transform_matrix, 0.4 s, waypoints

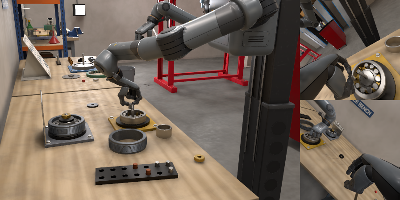R 356 -468 266, 0 -1 -100, 95 33 0, 17, tips 17 30 124, 25 63 125, 6 63 125, -13 40 67. L 468 -83 75, 1 -2 -100, 90 44 0, 2, tips 17 -32 107, 25 -57 109, 6 -44 67, -13 -42 60. Camera 574 1158 492, -15 -94 -30, -99 15 0
right matrix: -0.325 0.946 0.002 0.356 0.946 0.325 -0.007 -0.468 -0.007 -0.001 -1.000 0.266; gripper: 0.017; thumb: 0.017 0.030 0.124; index: 0.025 0.063 0.125; middle: 0.006 0.063 0.125; ring: -0.013 0.040 0.067
left matrix: -0.436 0.900 0.010 0.468 0.900 0.436 -0.024 -0.083 -0.026 -0.001 -1.000 0.075; gripper: 0.002; thumb: 0.017 -0.032 0.107; index: 0.025 -0.057 0.109; middle: 0.006 -0.044 0.067; ring: -0.013 -0.042 0.060

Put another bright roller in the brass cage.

right matrix: -0.325 0.946 0.002 0.356 0.946 0.325 -0.007 -0.467 -0.008 -0.001 -1.000 0.267; thumb: 0.018 0.030 0.124
left matrix: -0.431 0.902 0.015 0.468 0.898 0.430 -0.087 -0.081 -0.085 -0.024 -0.996 0.065; gripper: 0.000; thumb: 0.018 -0.035 0.106; index: 0.025 -0.055 0.108
